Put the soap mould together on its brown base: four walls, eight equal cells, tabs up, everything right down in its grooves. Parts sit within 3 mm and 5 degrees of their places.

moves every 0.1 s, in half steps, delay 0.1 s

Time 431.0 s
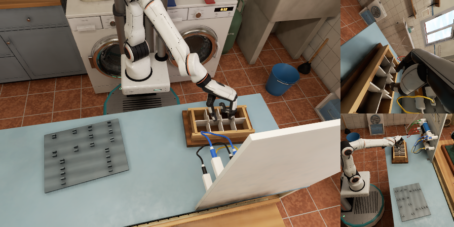C557 R569704379514586451599487505031t521530677i522603678m509562605r486555591l470555584e471620485

R498500586497500512500t500483500i500517500r500501502
R500528598499498514500t500483500i500517500
R502544594501498514500t500484500i500515500
R506560584503498512500
R511570573504498510500
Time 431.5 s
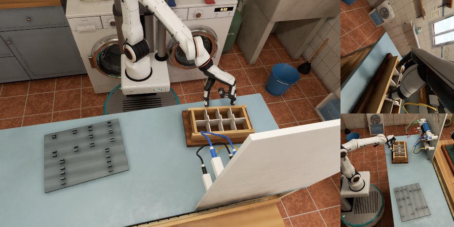C557 R569707400505587451600497506068t521505677i521629679m509562605r486556593l470555585e463619495

R512574553504498508500
R510570535504498504500
R507550516
R502528506502500500500
R498510502
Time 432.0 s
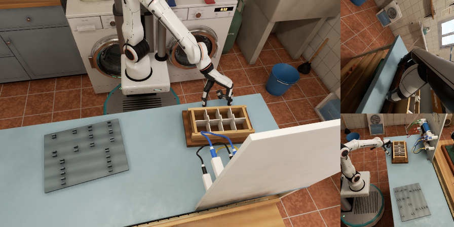C557 R572725412500588452600504507075t521500677i521632678m509562605r486556593l470555585e465619493

hold
hold
hold
hold
R500500496
R502502490
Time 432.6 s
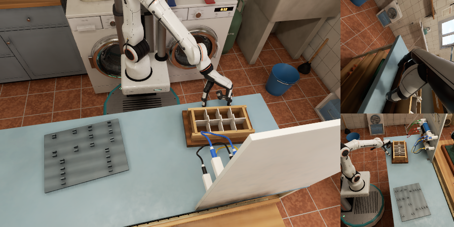C557 R572726413500588453600504507075t521500677i521632678m509562605r486556593l470555585e466619492

R503504484502498502500
R503502480
R501500480
R501500486
R505498484t499501500
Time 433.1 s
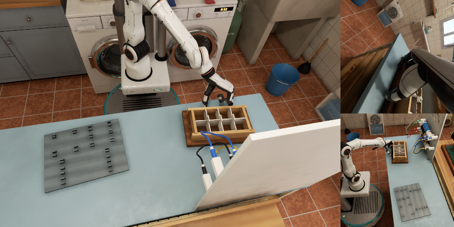C557 R573727409499589454600505508076t523500677i522632678m509562605r486556593l470555585e469619489

R509498478t498504500i499498500m500500499r500501500
R513498477t497510501i499492501m500500496r500501497l501501497
R515498477t497515501i500487501m500499495r500500496l501501496
R517498471498502500500t497512501i500490501m500500495r500500496
R517498469t496505500i499496500m500500495r500500496l501501496
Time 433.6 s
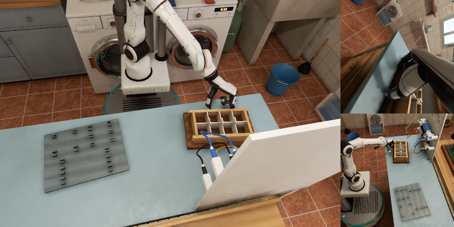C557 R576728404499589454600505507062t526509678i522623679m509561601r486557590l470556581e473620486

R519496469498502498500t496499499i499503499m500500496r499500496
R521496469t495496499i499506499m500500496r499501496l500501497
R521496469t495496499i499506499m500501496r500501497l500501497
R521496469496500500500t495497500i500505500m500501499r500502498l500500499
R519496471498502500500t495498500m500500502r500501501l500499501
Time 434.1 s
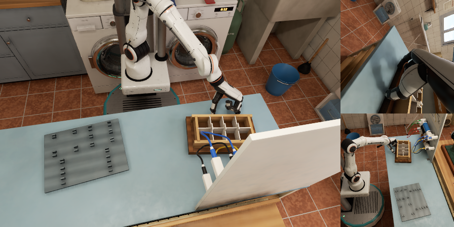C557 R582728396498589454600505505069t527504677i521626679m509562594r486558584l470558576e479621481

R519496475i500503500m500500504r500500503l501499503
R513496481t495500500m500500505r500499504l501499503
R509496486496498498500m500500504r500500504l501499503
R504496492t494500500i500502500m500500507r500500503l500499502
Rt493501499i500503499r500500503l500500502
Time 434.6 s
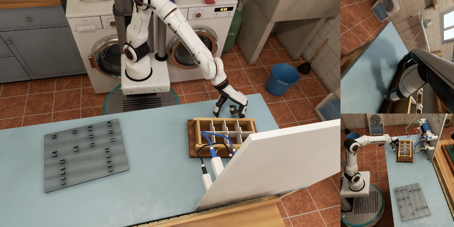C557 R585728391497589454600505503075t527500677i522630679m509562600r486558589l470556581e483623477

Rt492502499r499500503l500500503
Rt491502500r499500503
R498494498498498500500t490503500l500500502
R492492502498500500500t489503500r500499501l501500501
R484492507496500500500i500499500
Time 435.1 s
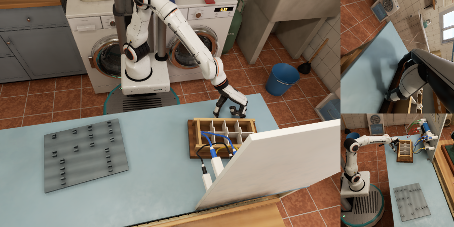C557 R585728391497589454600505502076t525500677i522633678m509562605r485558593l469556584e483623477

R469490513494502500500t490501499
R453492514494504500500t491499499
R438494509
R426498505498500500500t501498500
R418498500t506498500
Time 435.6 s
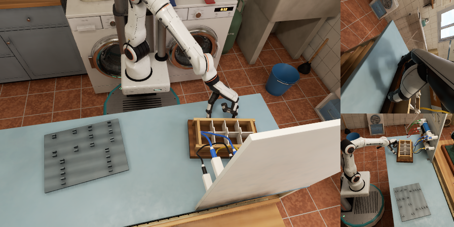C557 R573726394496587451600504499073t514502676i522632678m509562605r486557593l470556584e475620483

R416500498500500502500t507499500
R418500498
R420500498
R428500497
R440502493502496502500
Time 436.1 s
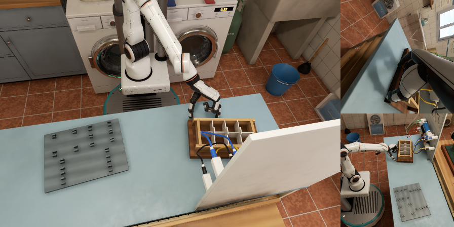C557 R552726394497587450600503499075t521501676i522632678m509562605r486557593l470556584e464619493

R460502490502490504500
R479502485500484504500
R489502483500482502500
R495500482500482500500
R505498486
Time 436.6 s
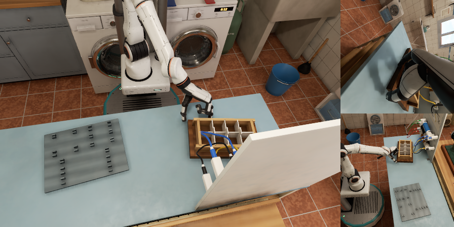C557 R545726391503587450599504513075t521501676i522632678m509562605r486557593l470556584e464619495

R512500491
R518500495500504502500
R522498493500508500500
R524496491500510500500t500501501i498501500
R527498489500510498500t500503501
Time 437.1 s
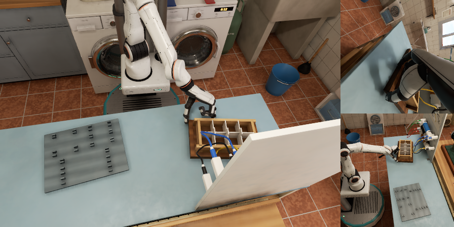C557 R549726388502587451599505512077t521498676i523632678m509562605r486557593l470556584e467619490

R526498491498512498500i497501500
R528496491498512498500t501506501
R528496491498510498500
R524496491498510498500t501508501
R522496491498510498500i498500500
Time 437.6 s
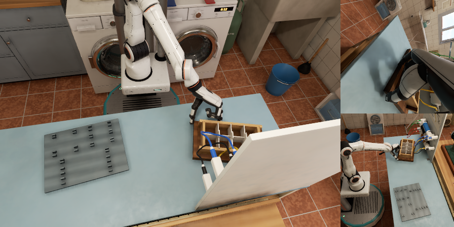C557 R556727386498587451600505505079t521497676i522633678m509562605r486557593l470556584e470620487

R524496491498508498500t501509501
R522498491500508498500t501509501i498499500
R522498493500508498500t501509501
R522496493498508498500t501510501i499498500
R520498493498508498500i499498500
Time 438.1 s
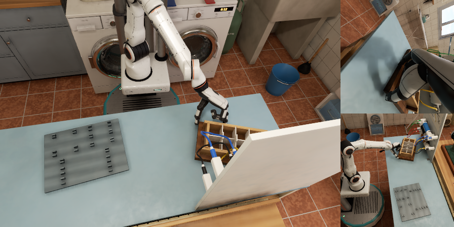C557 R562727384494587451600505497078t522498676i521633678m509562605r486557593l470556584e473620483

R516498495t500511501
R512498497i499497500
R506498496t500512501
hold
R500498498498502500500t499513501
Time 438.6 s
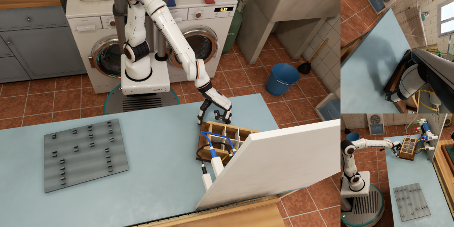C557 R565727383493587451600505494077t522499676i521632678m509562605r486557593l470556584e475620482

hold
hold
Ri500498500
Rt499512501
R500496502
R498496508i500498501
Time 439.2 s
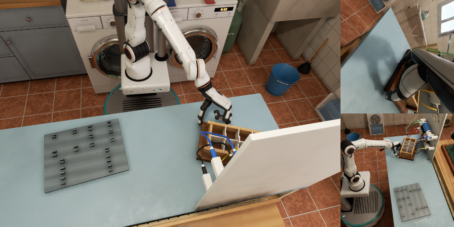C557 R565727383493587451600505494075t522501677i521632678m509562605r486557593l470556584e474620482

R493488518
R487478527i500501500
R484456533t500505501
R482436535t500497500
R483420531502500500500t500491499
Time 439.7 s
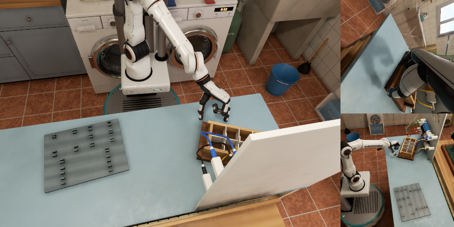C557 R563722389493586450600504494064t521511678i521631678m509562605r486557593l470556584e470620488

R485412525t500491499
R487414519
R489418520
R491434516
R494456510
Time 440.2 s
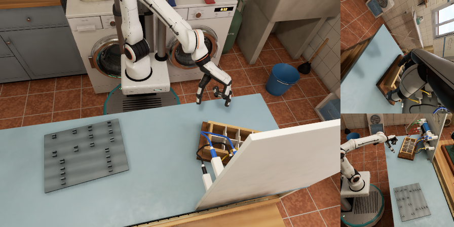C557 R559698396493586450600504494074t521502677i521632678m509562605r486557593l470556584e460620498

R496478504
hold
hold
hold
hold
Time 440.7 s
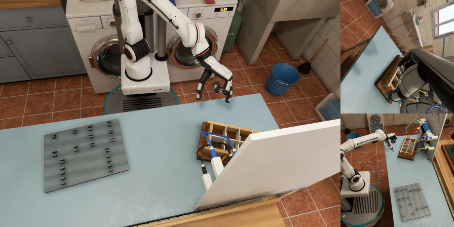C557 R559694397493587451600505494074t521502677i521632678m509562605r486557593l470556584e458620499

hold
hold
hold
hold
hold
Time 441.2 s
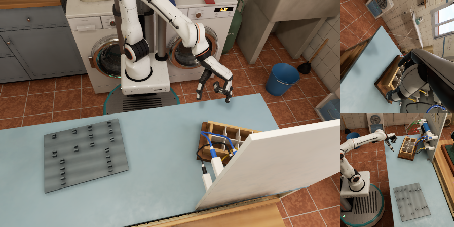C557 R559694397493587451600505494074t521502677i521632678m509562605r486557593l470556584e458620499

done
